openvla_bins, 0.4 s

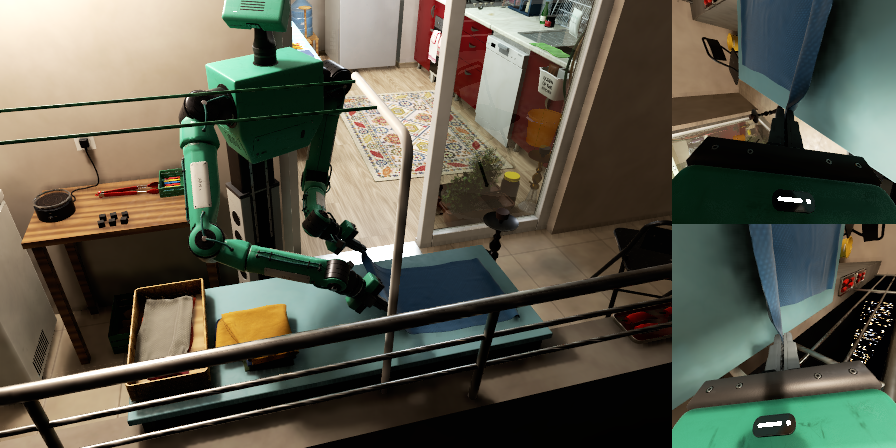R 154 249 1518, 73 51 46, 64 -74 -20, 2. L 90 86 1749, 74 42 52, -63 70 32, 2. Base. Camera 2013, 1 -82 -58

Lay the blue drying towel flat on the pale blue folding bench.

101 153 139 123 129 129 6 101 153 139 127 124 132 3 128 128 128
